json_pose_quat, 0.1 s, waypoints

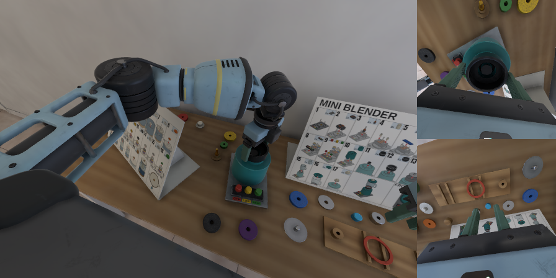R 462 -341 155, 0 1 -100, -2 100 1, 33. L 550 12 145, 0 1 -100, 87 -49 0, 89. Base. Head 22 48. Camera 192 30 555, 62 25 -74, 37 -93 0
{"right": {"position": [0.462, -0.341, 0.155], "rotation": [0.001, -0.011, 1.000, 0.003], "gripper": 0.033}, "left": {"position": [0.550, 0.012, 0.145], "rotation": [0.003, -0.864, -0.504, -0.003], "gripper": 0.089}, "base": [0.000, 0.000, 0.000], "head": [0.383, 0.837]}

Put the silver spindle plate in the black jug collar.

{"right": {"position": [0.461, -0.338, 0.153], "gripper": 0.030}, "left": {"position": [0.550, 0.012, 0.150]}, "base": [0.000, 0.000, 0.001], "head": [0.380, 0.836]}
